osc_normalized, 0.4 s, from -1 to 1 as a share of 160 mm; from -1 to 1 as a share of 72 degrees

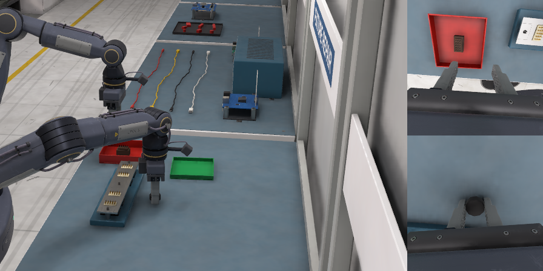R 581 -49 16, 0 0 -100, -2 -100 0, 30. L 478 229 127, 0 0 -100, -21 -98 0, 60. Camera 470 -1727 886, 13 92 -38, 99 -13 3

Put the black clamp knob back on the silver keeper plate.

[0.001, 0.000, 0.095, -0.001, 0.001, 0.000, 1.00, 0.000, 0.000, 0.000, 0.000, 0.000, 0.000, -0.09]
